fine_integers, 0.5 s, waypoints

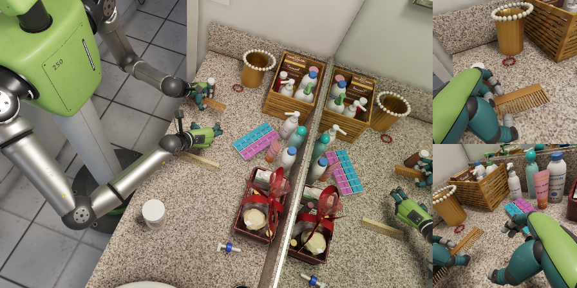R 485 149 131, -24 74 -62, 95 31 -1, 67, tips 15 6 125, 24 88 125, 6 88 125, -10 40 66, -21 39 60. L 445 274 88, 48 -1 -88, -2 -100 0, 22, tips 17 -21 107, 17 -71 108, 6 -45 64, -10 -43 57, -21 -41 52. Camera 697 -452 1166, -12 46 -88, 92 39 8
48525,14853,13087,-13748,-18818,-6552,6727,1507,592,12462,2353,8812,12538,596,8827,12539,-973,4019,6648,-2142,3905,5989,44486,27384,8753,30434,-382,7735,2181,1674,-2122,10663,1725,-7135,10791,630,-4472,6410,-1007,-4265,5688,-2137,-4138,5193

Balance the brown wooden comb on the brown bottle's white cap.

47786,17071,11963,-13720,-18777,-6530,6753,1521,559,12472,2350,8868,12549,601,8856,12537,-978,4023,6575,-2107,3910,5952,43817,29808,14498,30073,-2219,7646,688,1627,-2444,10514,1779,-6591,10629,632,-4480,6412,-1036,-4204,5708,-2107,-4111,5227
